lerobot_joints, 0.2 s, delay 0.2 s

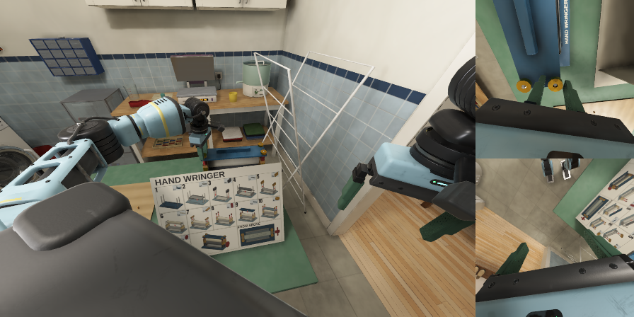R joints 102 29 -62 116 -76 115 -90, 346 -116 1193, 0 0 -100, 0 100 0, 110. L joints 91 54 -82 75 -96 90 -54, 530 424 1000, -2 1 -100, -97 -26 1, 35. Torso joints 504. Base. Head 27 40. Camera 107 39 1439, 68 35 -64, 45 -89 0
{"right_j1.pos": 101.9, "right_j2.pos": 29.4, "right_j3.pos": -62.2, "right_j4.pos": 116.3, "right_j5.pos": -75.7, "right_j6.pos": 114.7, "right_j7.pos": -89.6, "right_grip.pos": 100, "left_j1.pos": 91.5, "left_j2.pos": 53.6, "left_j3.pos": -81.6, "left_j4.pos": 74.6, "left_j5.pos": -95.9, "left_j6.pos": 90.4, "left_j7.pos": -54.4, "left_grip.pos": 32, "t1.pos": 504.2, "forward.pos": 0.0, "left.pos": 0.0, "turn_left.pos": 0.0, "pan.pos": 27.0, "tilt.pos": 40.0}

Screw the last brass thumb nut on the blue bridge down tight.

{"right_j1.pos": 102.0, "right_j2.pos": 29.4, "right_j3.pos": -62.1, "right_j4.pos": 116.4, "right_j5.pos": -75.6, "right_j6.pos": 114.7, "right_j7.pos": -89.5, "right_grip.pos": 100, "left_j1.pos": 91.6, "left_j2.pos": 53.5, "left_j3.pos": -81.5, "left_j4.pos": 74.5, "left_j5.pos": -95.9, "left_j6.pos": 90.6, "left_j7.pos": -6.3, "left_grip.pos": 32, "t1.pos": 503.8, "forward.pos": 0.1, "left.pos": -0.1, "turn_left.pos": 0.0, "pan.pos": 27.0, "tilt.pos": 39.9}
